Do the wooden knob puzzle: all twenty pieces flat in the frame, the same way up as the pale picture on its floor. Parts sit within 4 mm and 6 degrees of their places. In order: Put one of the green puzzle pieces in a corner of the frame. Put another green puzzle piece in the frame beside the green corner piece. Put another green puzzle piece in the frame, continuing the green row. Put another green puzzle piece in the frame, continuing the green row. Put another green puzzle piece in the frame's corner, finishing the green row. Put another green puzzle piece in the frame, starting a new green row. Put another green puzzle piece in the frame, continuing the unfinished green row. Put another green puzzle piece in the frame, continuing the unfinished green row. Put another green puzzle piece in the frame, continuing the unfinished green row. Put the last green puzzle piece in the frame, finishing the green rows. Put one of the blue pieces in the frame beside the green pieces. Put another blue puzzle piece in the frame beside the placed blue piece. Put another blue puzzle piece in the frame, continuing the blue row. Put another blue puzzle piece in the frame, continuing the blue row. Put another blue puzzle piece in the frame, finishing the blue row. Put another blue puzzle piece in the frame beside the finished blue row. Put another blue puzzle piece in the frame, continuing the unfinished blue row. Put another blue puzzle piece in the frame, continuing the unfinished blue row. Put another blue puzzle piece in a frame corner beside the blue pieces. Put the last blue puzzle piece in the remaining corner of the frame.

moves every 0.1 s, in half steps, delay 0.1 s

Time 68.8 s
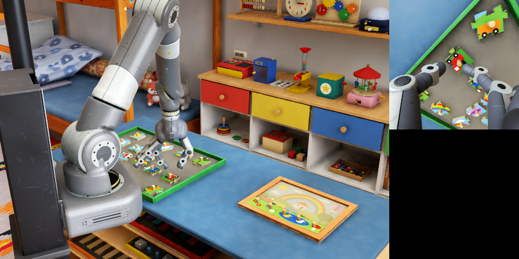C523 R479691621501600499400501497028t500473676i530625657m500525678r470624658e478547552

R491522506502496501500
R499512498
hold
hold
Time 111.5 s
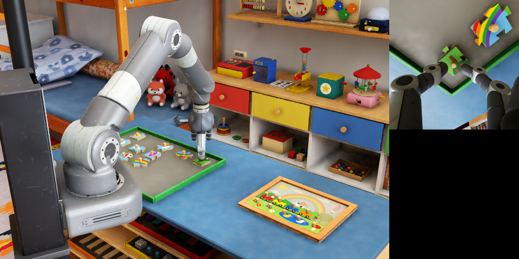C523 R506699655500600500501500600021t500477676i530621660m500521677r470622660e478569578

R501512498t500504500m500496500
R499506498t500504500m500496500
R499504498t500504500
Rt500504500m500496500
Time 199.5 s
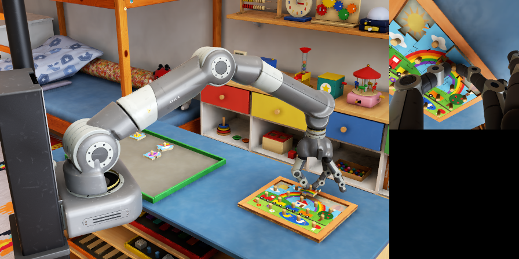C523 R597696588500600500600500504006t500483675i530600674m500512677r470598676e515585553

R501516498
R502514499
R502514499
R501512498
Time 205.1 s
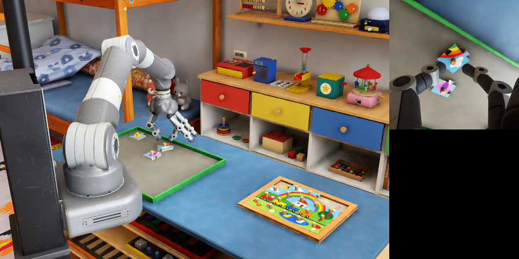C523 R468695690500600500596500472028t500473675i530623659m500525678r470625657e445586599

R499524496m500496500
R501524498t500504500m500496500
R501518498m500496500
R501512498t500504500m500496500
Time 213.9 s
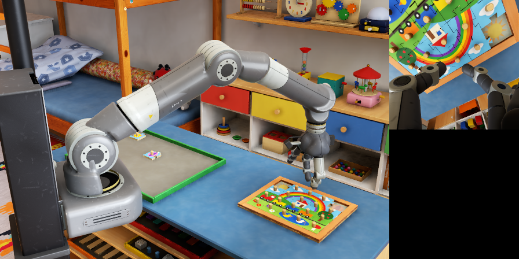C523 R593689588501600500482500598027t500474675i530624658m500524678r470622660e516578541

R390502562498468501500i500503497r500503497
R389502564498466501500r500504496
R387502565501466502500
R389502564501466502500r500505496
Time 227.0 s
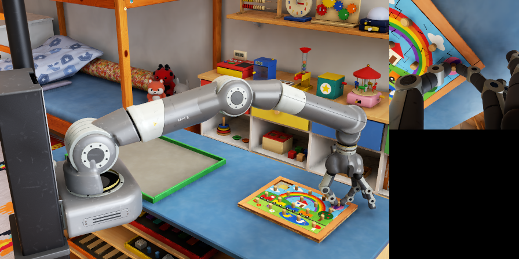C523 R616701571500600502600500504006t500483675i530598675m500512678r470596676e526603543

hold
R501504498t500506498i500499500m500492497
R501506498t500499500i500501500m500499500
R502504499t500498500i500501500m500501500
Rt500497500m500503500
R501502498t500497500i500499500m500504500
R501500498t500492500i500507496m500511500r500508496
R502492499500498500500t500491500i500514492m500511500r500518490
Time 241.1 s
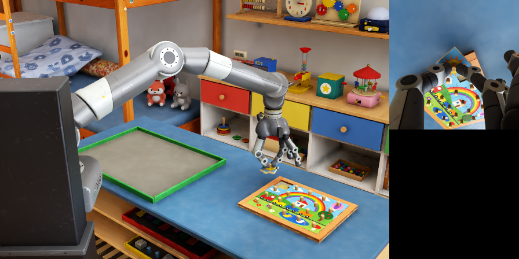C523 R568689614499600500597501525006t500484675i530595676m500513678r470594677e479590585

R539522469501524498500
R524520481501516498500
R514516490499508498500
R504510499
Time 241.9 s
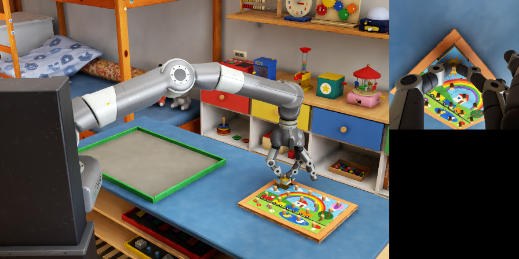C523 R578694606500600500600500504006t500484675i530595676m500513678r470594677e486600580

R498506501
R498514499
R498518499
R498516501
R500514500
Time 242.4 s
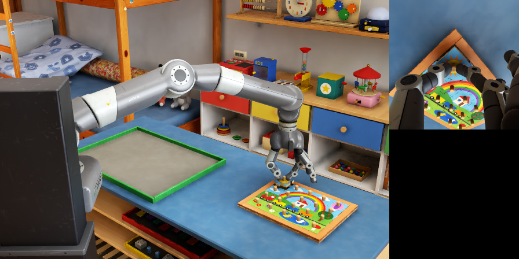C523 R578697606500600500600500504006t500484675i530595676m500513678r470594677e486601580

R500512500
R500510500
R500508500
R500506500
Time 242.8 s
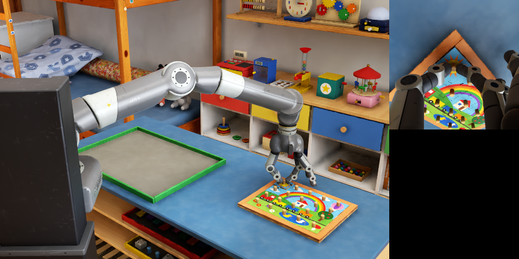C523 R578700606500600500600500504006t500484675i530595676m500513678r470594677e486602581

R500502500
hold
hold
Rt500508497m500487495
R498502501t500503499m500496499
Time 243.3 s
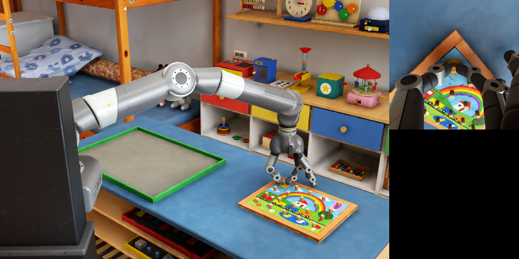C523 R578701606500600500600500504006t500484675i530595676m500513678r470594677e486603581

R498500501t500499500m500501500
Rt500498500m500502500
R500498500t500497500m500503500
R500496500t500495500m500503500
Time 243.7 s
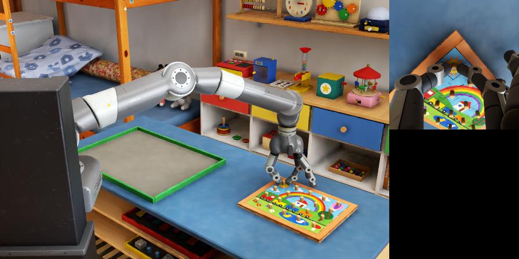C523 R577701606500600500600500504010t500482676i530595676m500515678r470594677e486603581

R500486500t500488500i500513493m500512499r500515492
R500474500t500481500i500520489m500519500r500517491
R500452500t500475500i500518490m500525500r500517490
R499432498t500475500i500516489m500524500r500516489
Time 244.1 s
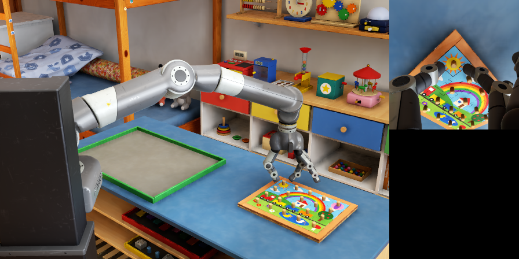C523 R577697606500600500600500504039t500468676i530609668m500530678r470608669e486601581

R498412494t500483500i500511492r500513490
R499400490i500508493r500509493
R499394488
R500394485i500502498r500503497
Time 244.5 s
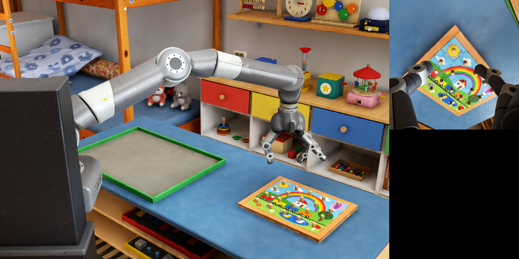C523 R577677605501600500600499504078t500448676i530623659m500549678r470623659e483592579

R499396482m500501500
R498398478
R499406471
R498418468
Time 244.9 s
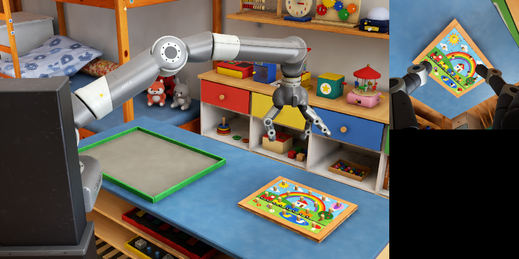C523 R577654601501600500600499504079t500447676i530624657m500550678r470625657e481582576

R499436465
R497454466
R499474471
R498490478
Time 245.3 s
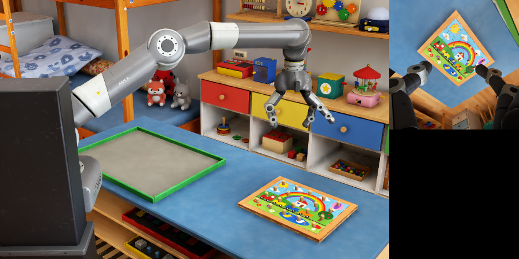C523 R577642594501600500600499504079t500447676i530624657m500550678r470625657e480577571

R499498488e501500504
hold
hold
hold
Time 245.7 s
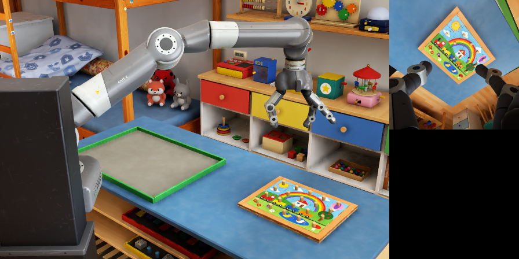C523 R577640591500600500600500504079t500447676i530624657m500550678r470625657e480576571

hold
hold
hold
hold
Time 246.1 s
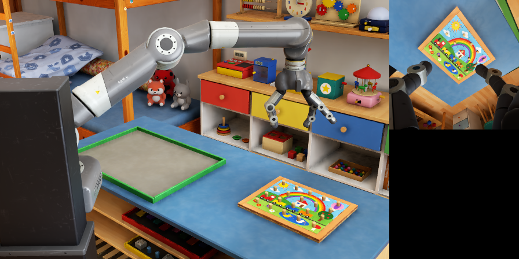C523 R577640591500600500600500504079t500447676i530624657m500550678r470625657e480576571

hold
hold
hold
hold
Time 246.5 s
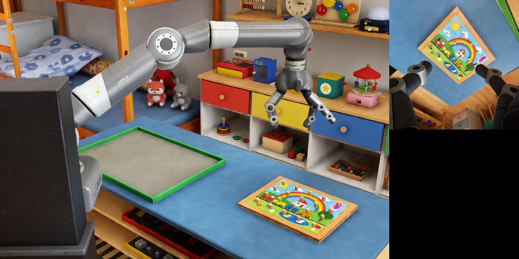C523 R577640591500600500600500504079t500447676i530624657m500550678r470625657e480576571

done
